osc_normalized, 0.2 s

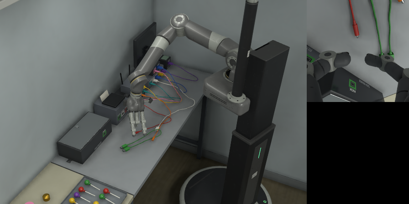R 396 442 87, 1 14 -99, -92 38 5, 24, tips 0 -25 158, 30 125 157, 0 22 160, -30 124 157. Base. Camera -971 1521 1523, 60 -54 -60, -66 -75 1

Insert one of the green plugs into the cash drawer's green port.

[-0.178, 0.243, -0.059, 0.009, 0.017, 0.230, 0.69, 0.000, 0.000, 0.000, 0.000, 0.000, 0.000, 0.000, 0.000, 0.000, 0.000, 0.000, 0.000, 0.000, 0.000, 0.000]
